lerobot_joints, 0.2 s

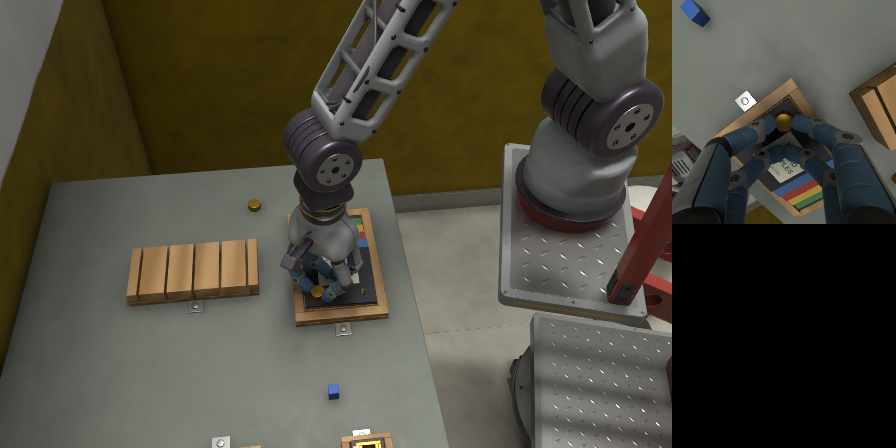R joints -36 24 124 1 31 53, 643 261 903, 0 1 -100, 95 -31 0, 15, tips 18 -15 146, 18 16 146, -18 6 143, -18 -5 143. Torso joints 401. Base. Camera 518 815 1660, 13 -66 -74, -98 -19 0
{"j1.pos": -35.9, "j2.pos": 23.8, "j3.pos": 124.3, "j4.pos": 0.9, "j5.pos": 31.4, "j6.pos": 53.0, "grip.pos": 12, "thumb_x.pos": 18.4, "thumb_y.pos": -15.0, "thumb_z.pos": 146.1, "index_x.pos": 18.4, "index_y.pos": 16.0, "index_z.pos": 146.0, "middle_x.pos": -18.4, "middle_y.pos": 6.2, "middle_z.pos": 142.7, "ring_x.pos": -18.4, "ring_y.pos": -5.3, "ring_z.pos": 142.9, "t1.pos": 401.1, "forward.pos": 0.0, "left.pos": 0.0, "turn_left.pos": 0.0}

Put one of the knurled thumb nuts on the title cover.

{"j1.pos": -37.2, "j2.pos": 23.8, "j3.pos": 124.6, "j4.pos": 0.9, "j5.pos": 31.3, "j6.pos": 83.8, "grip.pos": 0, "thumb_x.pos": 18.6, "thumb_y.pos": -2.0, "thumb_z.pos": 140.8, "index_x.pos": 18.4, "index_y.pos": -4.2, "index_z.pos": 137.8, "middle_x.pos": -18.4, "middle_y.pos": -2.9, "middle_z.pos": 138.6, "ring_x.pos": -18.4, "ring_y.pos": 3.8, "ring_z.pos": 138.7, "t1.pos": 401.0, "forward.pos": 0.0, "left.pos": 0.1, "turn_left.pos": 0.0}
